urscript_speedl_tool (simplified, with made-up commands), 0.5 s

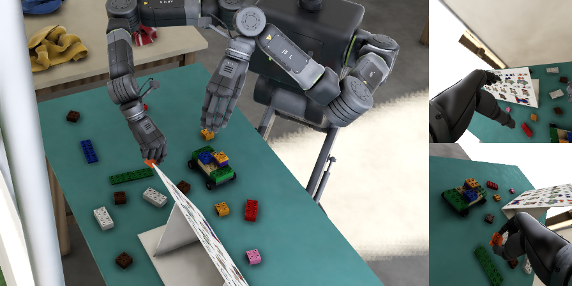R -74 1250 1235, -1 100 0, 75 1 -66, 14, tips 15 27 124, 15 67 125, 6 45 63, -10 42 56, -22 41 51. L 82 944 1101, 1 100 0, 43 -1 90, 96, tips 15 12 123, 21 -106 124, 4 -106 125, -13 -107 122, -28 -104 102. Base. Camera 1341, 6 69 72, 100 -8 0

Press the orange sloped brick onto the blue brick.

right: speedl(in_tool([0.182, 0.117, -0.046, 0.00, 0.00, 0.33]), a=5)
right: rq_move(254)
right: set_thumb([0.000, 0.000, 0.000])
right: set_index([0.000, 0.000, 0.000])
right: set_middle([0.000, 0.000, 0.000])
right: set_ring([-0.002, 0.003, -0.002])
right: set_little([0.000, 0.000, 0.000])
left: speedl(in_tool([0.000, 0.000, 0.000, 0.00, 0.00, 0.00]), a=5)
left: rq_move(0)
left: set_thumb([0.000, 0.000, 0.000])
left: set_index([0.000, 0.000, 0.000])
left: set_middle([0.000, 0.000, 0.000])
left: set_ring([0.000, 0.000, 0.000])
left: set_little([0.000, 0.000, 0.000])
set_base([0.000, 0.000, 0.000])
